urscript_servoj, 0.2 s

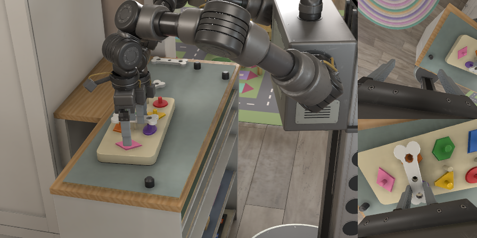R joints 109 -2 -114 82 -69 22 2, 545 -18 88, 0 0 -100, -16 -99 0, 29. L joints 137 31 -132 92 -75 38 141, 540 330 259, 0 0 -100, 0 -100 0, 110. Torso joints 639. Base. Camera 366 1593 1024, 3 -86 -51, -100 -2 -4
servoj([1.8997, -0.0277, -1.9817, 1.4236, -1.2062, 0.3845, 0.0415]) # right
rq_move(188) # right
servoj([2.3932, 0.5419, -2.3119, 1.6069, -1.3083, 0.6702, 2.4626]) # left
rq_move(0) # left
set_torso([0.639])
set_base([0.000, 0.000, 0.0000])

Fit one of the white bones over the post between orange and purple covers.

servoj([1.8712, -0.0277, -1.9902, 1.4222, -1.1949, 0.3584, 0.0503]) # right
rq_move(209) # right
set_base([0.000, 0.000, 0.0002])
